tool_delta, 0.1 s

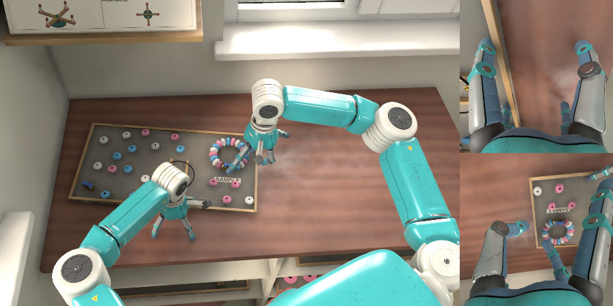R 109 884 611, 0 100 0, -60 0 80, 32, tips 0 -23 124, 93 0 111, 0 22 123, -97 0 108. L -108 1063 511, -1 100 1, 66 1 -75, 126, tips 0 73 123, 76 0 122, 0 -75 122, -73 0 123. Base. Camera 1080, 3 82 57, 100 -4 0

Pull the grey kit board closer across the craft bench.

R497505494500500537500t500500500i503500497m500500500r500500500 L485528501499499500500t500499500i496500501m500503501r500500500 B500500500
